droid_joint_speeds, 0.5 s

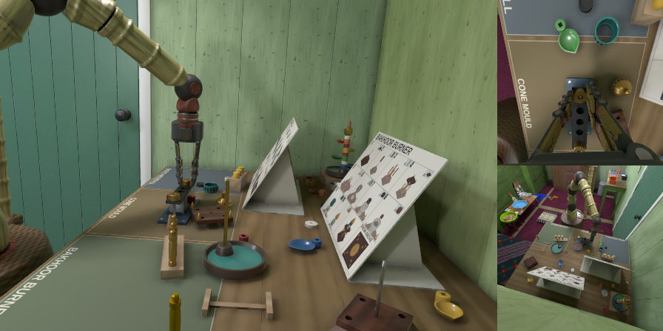R joints -41 6 27 91 0 56 128, 449 359 84, 0 -1 -100, 100 4 0, 27. Torso joints 41. Base. Camera 658 -678 374, -2 97 -22, 100 3 6

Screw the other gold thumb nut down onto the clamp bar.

[-0.01, 0.00, 0.00, 0.00, -0.01, -0.01, 0.02, 0.71, 0.000, 0.000, 0.000, 0.000]
